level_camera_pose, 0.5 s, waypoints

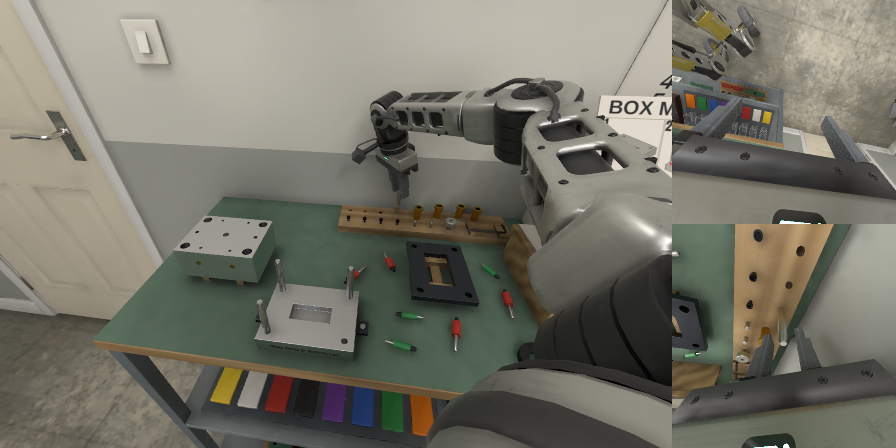R 165 347 620, 27 96 11, -39 0 92, 30. L -388 218 -25, 0 100 0, -99 0 11, 110. Base. Head -40 36. Camera 441, 0 59 81, 100 0 0
R541587405527596511461500592030 L403554244500600500401500511110 B500500500 E500500

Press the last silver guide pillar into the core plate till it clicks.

R541593405527596511461500592030
